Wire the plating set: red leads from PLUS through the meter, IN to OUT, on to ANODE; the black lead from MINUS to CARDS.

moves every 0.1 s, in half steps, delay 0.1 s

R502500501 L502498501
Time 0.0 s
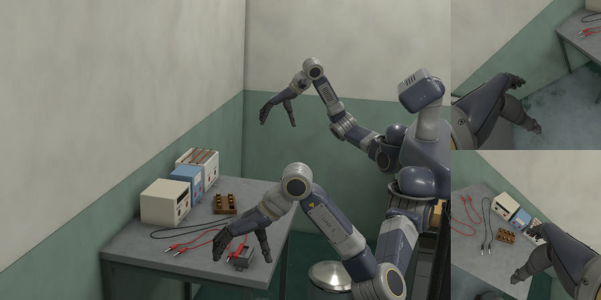C519 R551628694500600500402500521096t515488623i521606624m504606625r487607622l472604602e619636715 L515655502500600500598500479096t515512623i521394624m504394625r487393622l472396602e590661480

R502496499 L502494499
R502484499e498486499 L502484499e498484501
R504468499e500470500 L502470501e500470500
R504456501e500460500 L504456501e498460501
R504452501e498456499 L504450499e496456501
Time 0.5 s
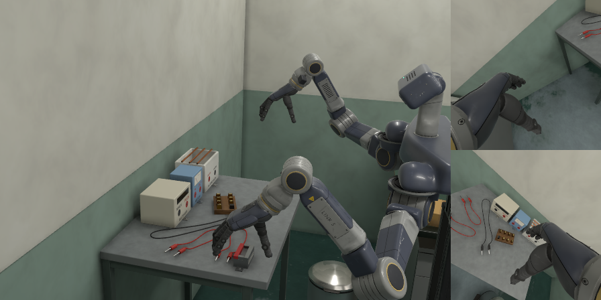C519 R551623694500600500402500521096t515488623i521606624m504606625r487607622l472604602e619632715 L515650502500600500598500479096t515512623i521394624m504394625r487393622l472396602e589657480

R502452499e497456497 L502452499e496456501
R502460499e498462499 L502460501e496462501
R502468501e498468501 L502466501e499468502
R502464501e500464500 L502462501e501462502
R502458501e500458500 L502458501e500458500
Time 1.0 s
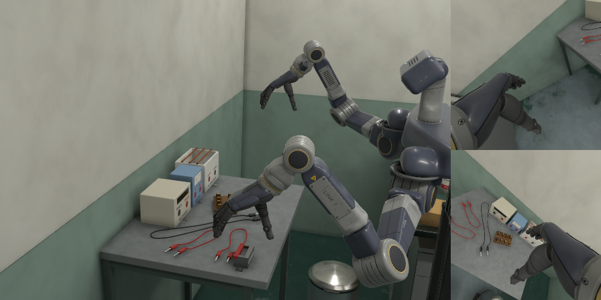C519 R551611694500600500402500521096t515488623i521606624m504606625r487607622l472604602e619621715 L515639502500600500598500479096t515512623i521394624m504394625r487393622l472396602e589646480

R504456501e498458499 L502458499e498458501
R504460501e498462499 L502460499e498460501
R502462499e498464501 L502462499e498462501
R502466499e500464500 L502464501e501464502
R502472499e502470501 L502470501e502470501
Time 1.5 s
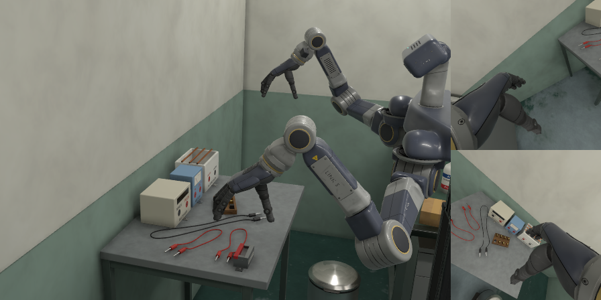C519 R551600694500600500402500521096t515488623i521606624m504606625r487607622l472604602e619610715 L515628502500600500598500479096t515512623i521394624m504394625r487393622l472396602e589634480

R502486501 L504484499
hold
hold
R502496499
L502498501
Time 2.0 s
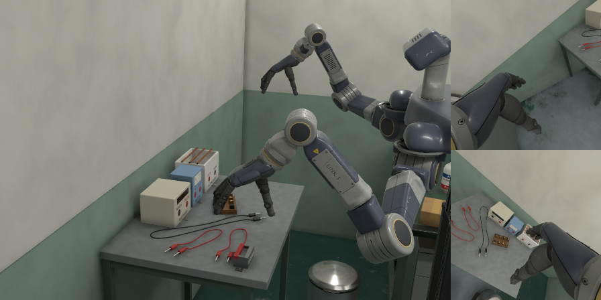C519 R551598694500600500402500521096t515488623i521606624m504606625r487607622l472604602e619606715 L515625502500600500598500479096t515512623i521394624m504394625r487393622l472396602e590631480

hold
B503497501
B511491503
B520483506
B529475508
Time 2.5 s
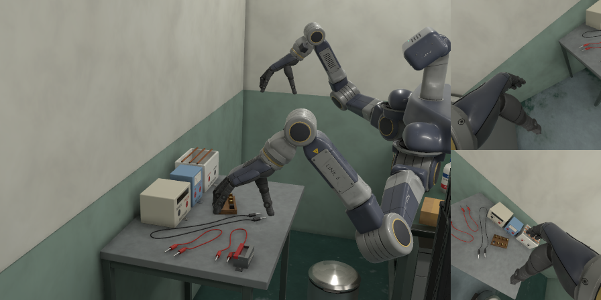C519 R549596695500600500402500521096t515488623i521606624m504606625r487607622l472604602e617606717 L514625503500600501598500480096t515512623i521394624m504394625r487393622l472396602e588631482

B537469510
B543465512
B546462514
B548460514
B548460514
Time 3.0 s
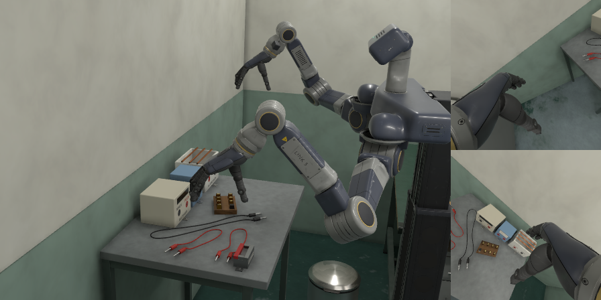C519 R525598715500600500401500516096t515488623i521606624m504606625r487607622l472604602e595606736 L499625521500600500599500484096t515512623i521394624m504394625r487393622l472396602e576630501

B545462513
B540466512
B535471510
B527477508
B518485505
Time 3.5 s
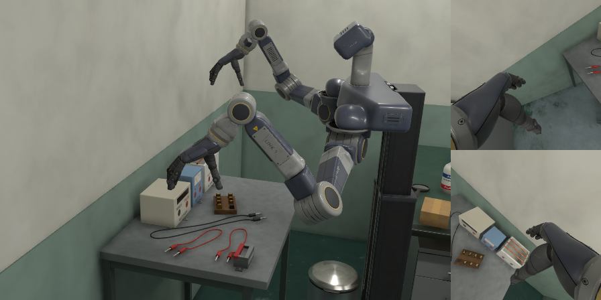C519 R501598732500600500401500512096t515488623i521606624m504606625r487607622l472604602e569606757 L484625537500600500599500488096t515512623i521394624m504394625r487393622l472396602e561631521

B509493503
hold
hold
hold
hold
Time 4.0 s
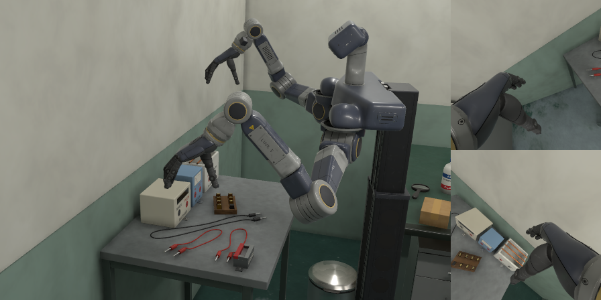C519 R499597733500600500401500511096t515488623i521606624m504606625r487607622l472604602e563606761 L482625538500600500599500489096t515512623i521394624m504394625r487393622l472396602e558631525

hold
hold
hold
hold
hold
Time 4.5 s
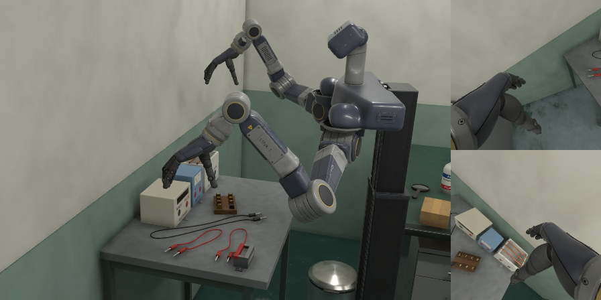C519 R498597734500600500401500511096t515488623i521606624m504606625r487607622l472604602e563606761 L481625539500600500599500489096t515512623i521394624m504394625r487393622l472396602e558631525

hold
E488505
E462515
E431528
E411536
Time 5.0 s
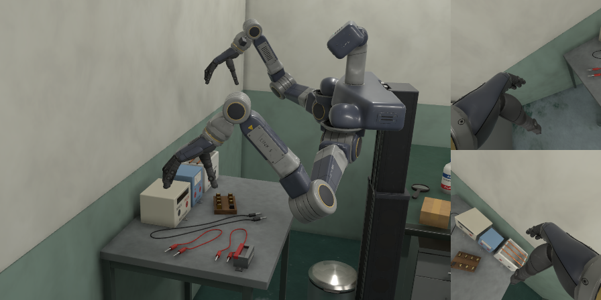C519 R498597734500600500401500511096t515488623i521606624m504606625r487607622l472604602e563606761 L482625539500600500599500489096t515512623i521394624m504394625r487393622l472396602e558631525

E412536
E435526
hold
hold
hold
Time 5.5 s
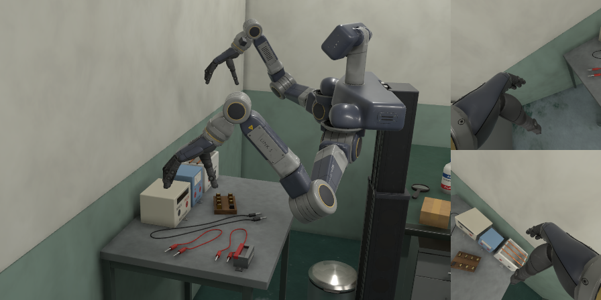C519 R498597734500600500401500511096t515488623i521606624m504606625r487607622l472604602e563606761 L482625539500600500599500489096t515512623i521394624m504394625r487393622l472396602e558631525

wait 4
Rm500498500
Ri498500500m500481499r500489501l500498501
Ri496500500m500456485r500458494l502476507
Ri495500500m502446462r502437467l506446496
Rm502461457r503451448l507440468
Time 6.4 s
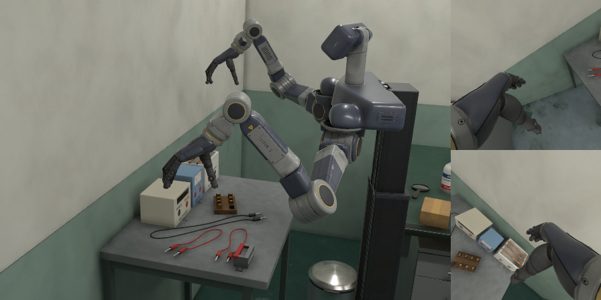C519 R498597734500600500401500511091t515488623i519605624m504582622r487588622l472596606e563606761 L482625539500600500599500489096t515512623i521394624m504394625r487393622l472396602e558631525

Ri498500500m502484471l505464455
Rl501490466
Rm500499494l500501485
Rt500501500i500499500m500500495r500501495
R501506494t500509501i500491501l500501497e504498502
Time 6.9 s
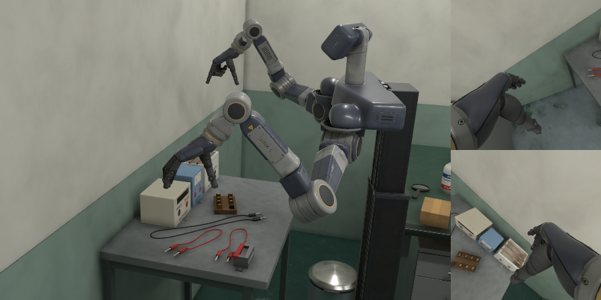C519 R498597734500600500401500511072t515488623i515605624m506543578r490539570l478538562e563606761 L482625539500600500599500489096t515512623i521394624m504394625r487393622l472396602e558631525

R498518484498502501500t500514501i500488501e508498504
R495534466496506501500t500514499i500485495e516496508
R492552446496508501500t500512493i500486489e516496508
R487564434494510502500t500513485i500487484e508498504
R485572428493512500500t501510485i501489488e490512497
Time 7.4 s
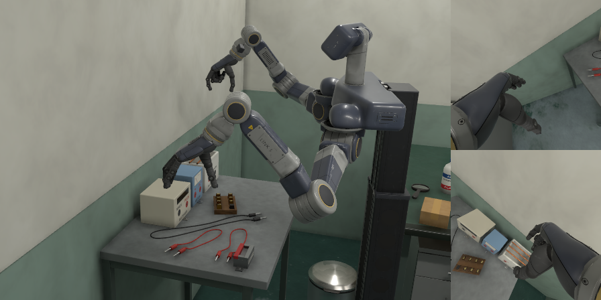C519 R496605726500600498401500514044t515506622i515585619m506544574r490540566l478539559e566605763 L482625539500600500599500489096t515512623i521394624m504394625r487393622l472396602e558631525

R484574427493510500500t501511489i501490494e474522489
R484574427494510502500t501511496i501491499e466532485
R485572428492512503500t501508499i501495500e463530481
R485572428492512503500t500502500i500495500e458530474
R485572428494510502500i500497500e454530470
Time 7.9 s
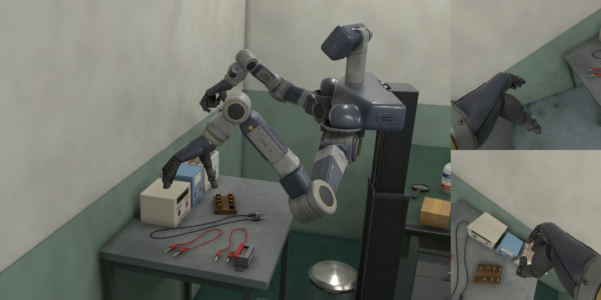C519 R491626705498600492403500525018t517523607i517569608m506544574r490540566l478539559e560610760 L482625538500600500599500489096t515512623i521394624m504394625r487393622l472396602e558631525

R487574427494510502500t500500499e455532467 Le498502501
R485574428494512502500t500503500e456532466
R485572428494510502500t500502500e456532458
R485572428492510503500t500502499i500496498m500500499r500500499e458534454
R485572428494512505500t501502500i500499500m500500501r499500500
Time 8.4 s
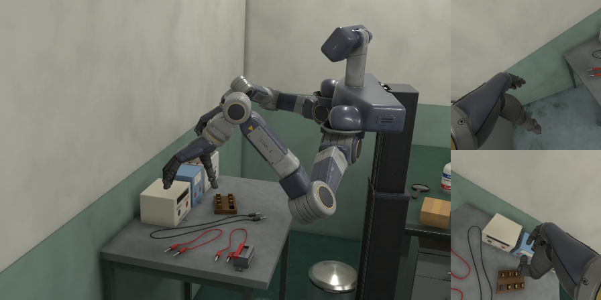C519 R486646685496599487406501535015t517525607i517567608m506543574r490540566l478539559e548619750 L482625538500600500599500489096t515512623i521394624m504394625r487393622l472396602e558631525

R485574428495512504500t500502499i500498499m500500499r500500499
R485572428495510504500t501501500i500502500m500500501r500500501
R485574428492510503500t500501500i500501500
R485572428492512503500
R487572430494512505500
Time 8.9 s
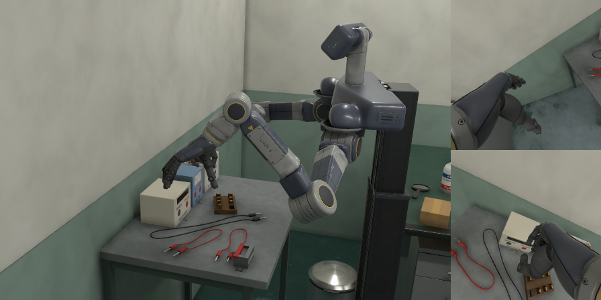C519 R481667664491598482410500545012t518528606i518566607m506543574r490540566l478539559e537630735 L482625538500600500599500489096t515512623i521394624m504394625r487393622l472396602e558631525

R487574430495510504500
R485572428495510504500
R487572427494512505500
R487572430494512505500e490528424
R487572430494510505500e493522422
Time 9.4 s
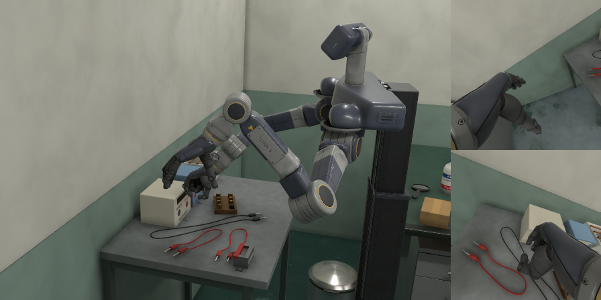C519 R476688643486597478416500554012t517528606i518566607m506543574r490540567l478539559e532641714 L482625538500600500599500489096t515512623i521394624m504394625r487393622l472396602e558631525

R485570431494510505500e500524417
R486566435494510505500e504522416
R488558441495510504500
R490552447495508504500
R492540460495506504500
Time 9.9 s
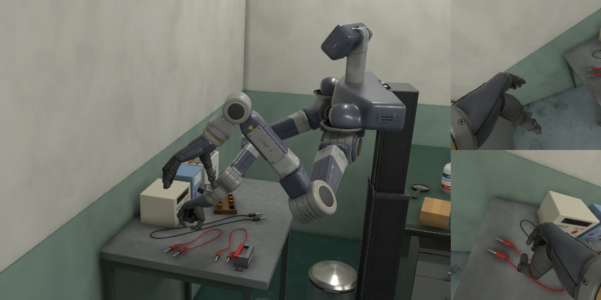C519 R472707624481595475422500562012t517528606i518566607m506543575r490540567l478539559e532647692 L482625538500600500599500489096t515512623i521394624m504394625r487393622l472396602e558631525

R496524475497504502500
R499512488
R500504497
hold
hold
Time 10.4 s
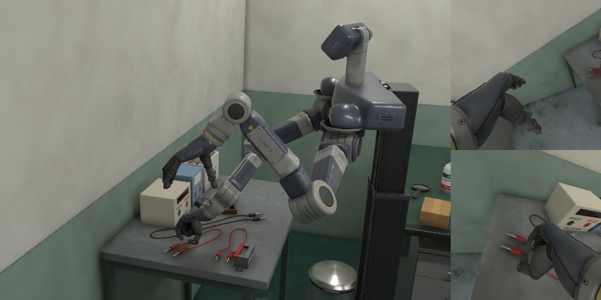C519 R470714617478594474423500564012t517528606i518566607m506543575r490540567l478539559e535649683 L482625538500600500599500489096t515512623i521394624m504394625r487393622l472396602e558631525

hold
hold
R502496503
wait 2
R503498500500502500500
R498504494
R495512486500502500500
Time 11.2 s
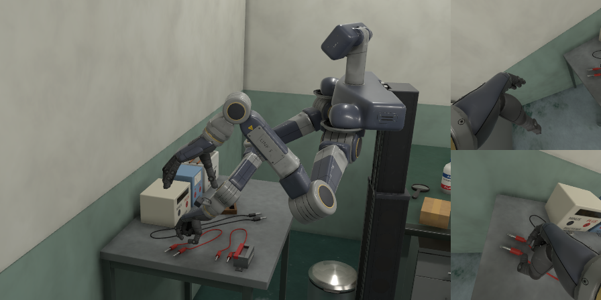C519 R470714617478594474424500565012t517528606i518566607m506543575r490540567l478539559e535649683 L482625538500600500599500489096t515512623i521394624m504394625r487393622l472396602e558631525

R493520480500504500500
R491524479500506503500
R496522485
R502516493
R506512498500500500500
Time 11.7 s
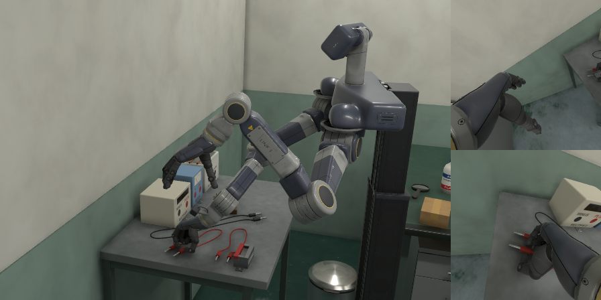C519 R468719612477594475426500567012t517528606i518566607m506543575r490540567l478539559e538649672 L482625538500600500599500489096t515512623i521394624m504394625r487393622l472396602e558631525

R509510498
R507508500
R504506499
hold
Rt500499501
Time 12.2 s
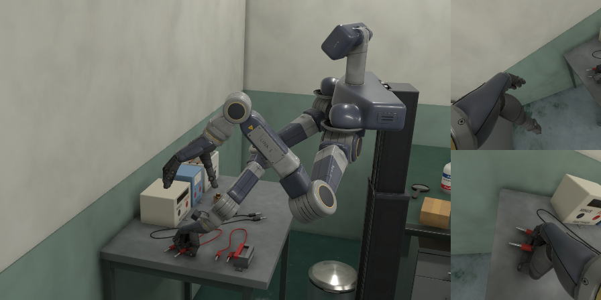C519 R469722611477594475426500567011t517529605i518566607m506543574r490540567l478539559e539650670 L482625538500600500599500489096t515512623i521394624m504394625r487393622l472396602e558630525

hold
Rt500498502
Rt500503502i500496501
Rt500504501
Ri500495500
Rt500503500i500495500
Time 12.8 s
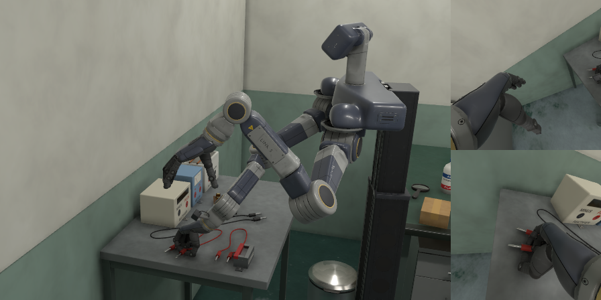C519 R469722611477594475426500567008t517530606i518564608m506543574r490540567l478539559e539650670 L482625538500600500599500489096t515512623i521394624m504394625r487393622l472396602e558631525

Ri501495500
Rt500502500i501495500
R502506503t500499500i500499499r500500499
Rt500503498i500496497m500500498r500500498l501500499
Rt501507497i501494496m500500497r500500497l501500497
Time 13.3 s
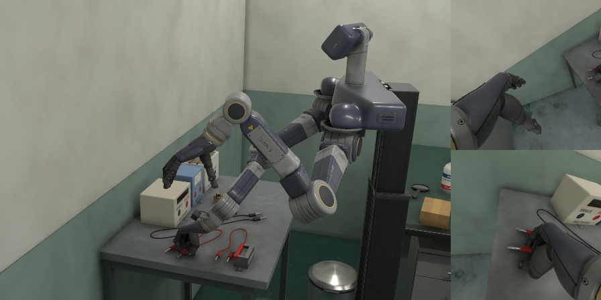C519 R469722611477594475426500567004t518532606i518559608m506543574r490540566l478539559e539650670 L482625538500600500599500489096t515512623i521394624m504394625r487393622l472396602e558631525

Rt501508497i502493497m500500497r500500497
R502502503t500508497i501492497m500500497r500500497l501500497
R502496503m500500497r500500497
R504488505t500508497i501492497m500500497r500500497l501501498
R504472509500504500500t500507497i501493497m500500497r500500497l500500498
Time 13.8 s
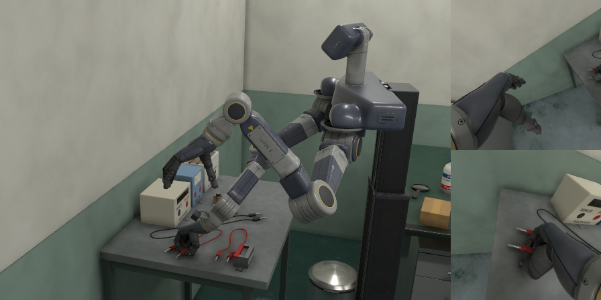C519 R469722611477594475426500567002t518534605i518558607m506543570r490540562l479539555e539650670 L482625538500600500599500489096t515512623i521394624m504394625r487393622l472396602e558631525

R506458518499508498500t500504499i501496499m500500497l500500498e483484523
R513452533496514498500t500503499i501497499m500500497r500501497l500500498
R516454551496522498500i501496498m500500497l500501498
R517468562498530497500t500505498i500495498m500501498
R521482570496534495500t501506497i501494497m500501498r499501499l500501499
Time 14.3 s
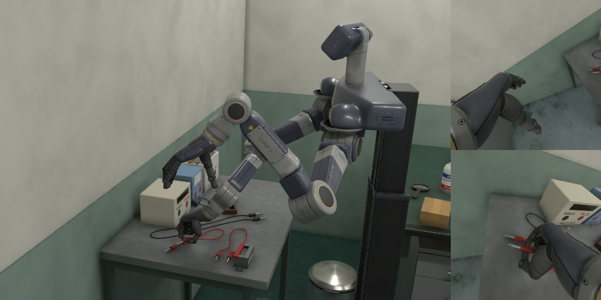C519 R471712618475594476434502575002t518534606i519558608m506543565r490540558l479540552e535648680 L482625538500600500599500489096t515512623i521394624m504394625r487393622l472396602e558631525

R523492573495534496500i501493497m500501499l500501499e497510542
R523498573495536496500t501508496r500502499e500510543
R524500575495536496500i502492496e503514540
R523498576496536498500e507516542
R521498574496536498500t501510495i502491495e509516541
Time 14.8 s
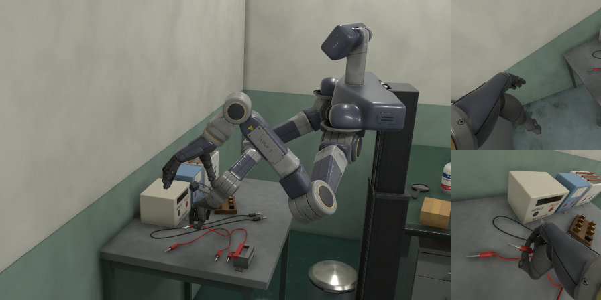C519 R476710638471594480462508592002t518534606i519557608m506545563r490542556l478541551e534651693 L482625538500600500599500489096t515512623i521394624m504394625r487393622l472396602e558631525

R523498573493536498500e512516542
R523498573493536498500e513516543
R523500573494536499500t501509496i500492497e516516541
R523500573494534499500t501508496i500493497e518518539
R523498573494534499500t500505498i499496498r499501499e519516541
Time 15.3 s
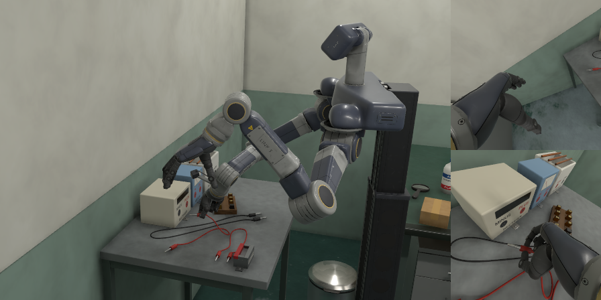C519 R482709658466593486496514599002t518534606i520557608m506545563r490543556l478541551e538656705 L482625538500600500599500489096t515512623i521394624m504394625r487393622l472396602e558631525

R520498573496536501500r499501500
R517498568496536501500i500496498
R504504555496532501500l500500501
R492512539496528501500
R486514521498520501500
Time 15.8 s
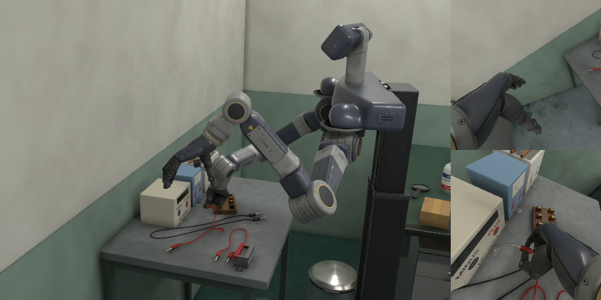C519 R485710677462592493528519594002t518534606i518558608m506545563r490543556l478541551e544661715 L482625538500600500599500489096t515512623i521394624m504394625r487393622l472396602e558631525

R487512510498512501500
R492504503
R500500503
hold
hold
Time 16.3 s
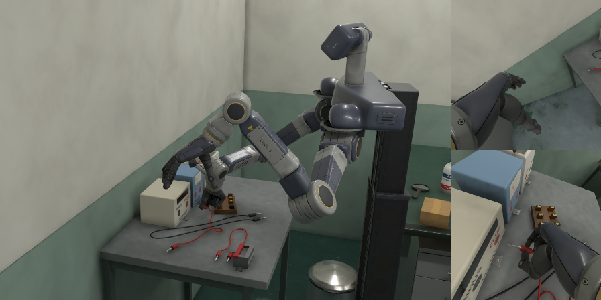C519 R482712680461592495538521590002t518534606i518558608m506545563r489543556l478542551e543661713 L482625538500600500599500489096t515512623i521394624m504394625r487393622l472396602e558631525

hold
hold
R497498502
R492498506
R484500509499498498500
R480500510499496498500
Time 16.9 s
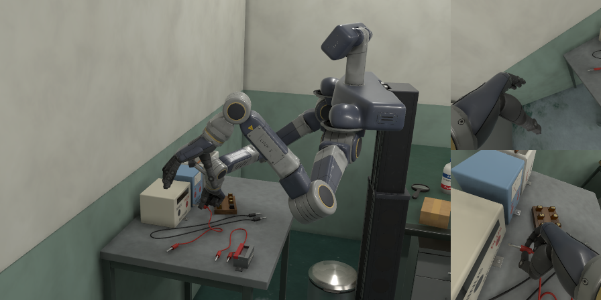C519 R481712680461592495537520590002t518534606i518558608m506545563r489543556l478542551e543660713 L482625538500600500599500489096t515512623i521394624m504394625r487393622l472396602e558631525

R480500510499496498500
R483500508e489486498
R488498507
R488498507
R491498504
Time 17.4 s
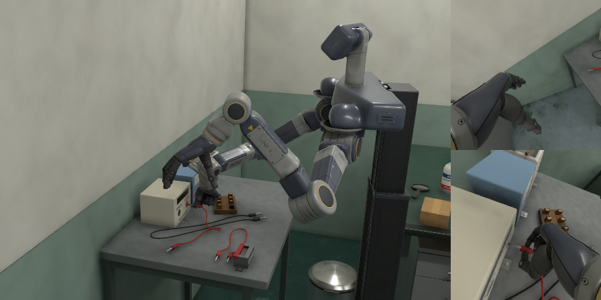C519 R476712682462592494536521591002t518534606i518558608m506545563r489543556l478542551e541658713 L482625538500600500599500489096t515512623i521394624m504394625r487393622l472396602e558631525

R495498504
hold
hold
hold
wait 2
R504500502
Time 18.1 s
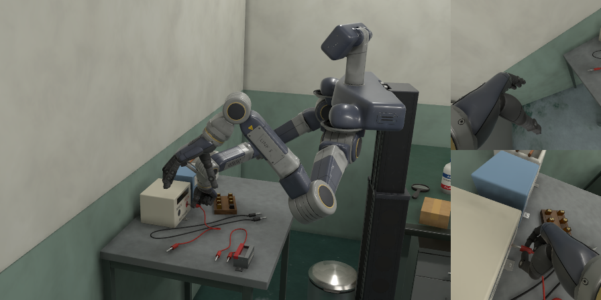C519 R474712683462592494536521591002t518534606i518558608m506545563r489543556l478542551e540657712 L482625538500600500599500489096t515512623i521394624m504394625r487393622l472396602e558631525

hold
hold
hold
R500498503t501508496i501493497m500500501r500499501
R498498504t502511494i502491495r500499500
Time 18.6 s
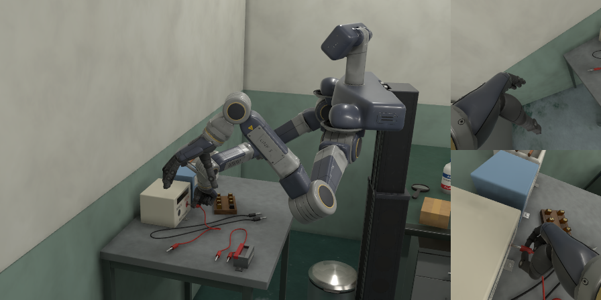C519 R474713683462592494536521591002t518534606i518558608m506545563r489543556l478542551e540657713 L482625538500600500599500489096t515512623i521394624m504394625r487393622l472396602e558631525

R495498504i502490495
R492498506m500500499
R488498507500500500500t502512494r500501499l501500499
R483498508t502514493i502488493
R479500509t503516492i503486492
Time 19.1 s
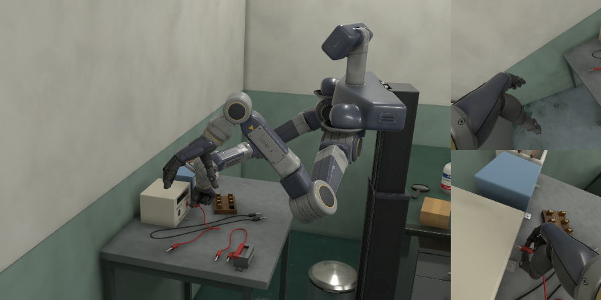C519 R472712683463593494536520591002t517534606i519557608m506545563r490543556l478541551e540656712 L482625538500600500599500489096t515512623i521394624m504394625r487393622l472396602e558631525

R480500507t503518490i503484491
R477498510t504519488i504482489
R474498512t505521487i504481487
R474498512t505520488i504480487
R482500509
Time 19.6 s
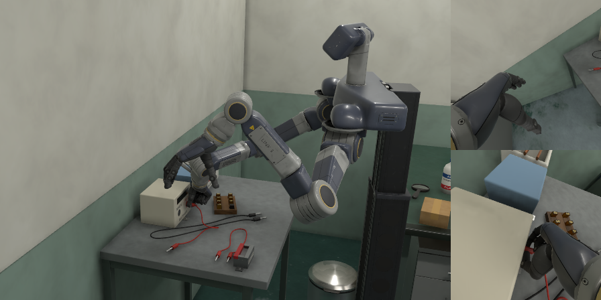C519 R469712684463593494536520591000t515536605i519557608m506545563r490543556l478541551e538655710 L482625538500600500599500489096t515512623i521394624m504394625r487393622l472396602e558631525

R488500507
R490500507
R498500507
R505500504
hold
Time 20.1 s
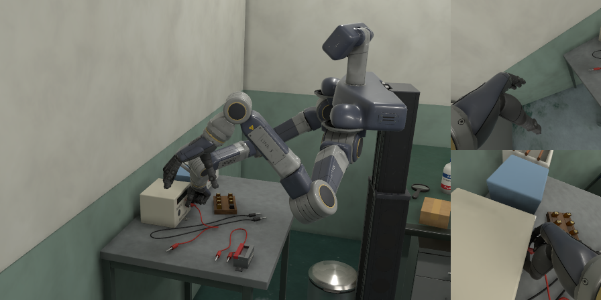C519 R468712684462592494536521591000t515535606i519557608m506545563r490543556l478541551e538654709 L482625538500600500599500489096t515512623i521394624m504394625r487393622l472396602e558631525

hold
R502500503
hold
R502500503t503516491i503485491
Rt501506497i501494497
Rt500499500i500501500
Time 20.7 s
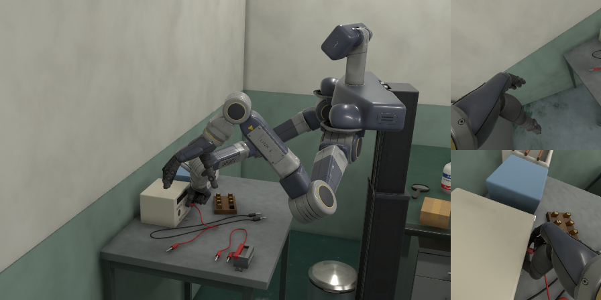C519 R468712684463593494536520591001t515535606i518557608m506545563r490543556l478541551e538655710 L482625538500600500599500489096t515512623i521394624m504394625r487393622l472396602e558631525

Rt500498500i500502500
Rt500497500i500503500
Rt500496500i500504500
Rt501493500i499507500m500499505r500498503l500500503
Rt502493501m500498507r500499503l500499503
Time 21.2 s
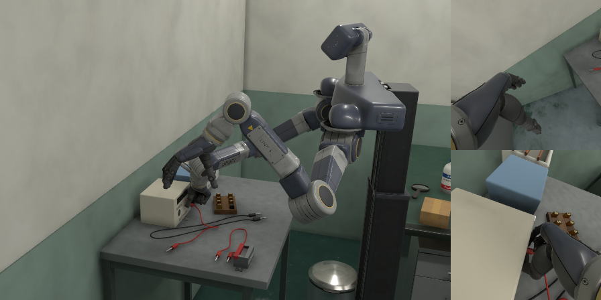C519 R468713685463593494536520591008t515530606i518562608m506545563r490543556l478541551e538655710 L482625538500600500599500489096t515512623i521394624m504394625r487393622l472396602e558631525

Rt501498501m500499507r500498506l501498506
Rt501501500m500500506r500499504l500499504
Rm500501504l500500503
R503498500m500501503r500500502l500500502
Rr500500502
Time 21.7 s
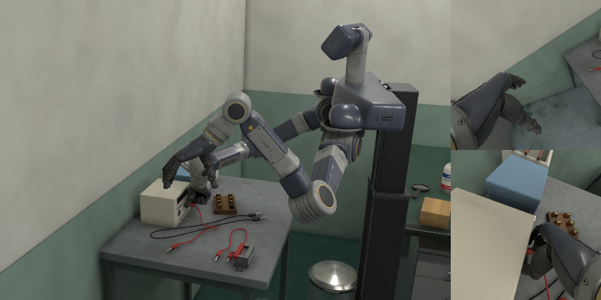C519 R468713685463593494536520591013t517527606i518567608m506543573r490541562l478540557e538655710 L482625538500600500599500489096t515512623i521394624m504394625r487393622l472396602e558631525

R506494501m500500501r500500502
R510488500r500500502l501500501
R516478498
R521470494500498500500r500499501e498492511
R521468481502492499500
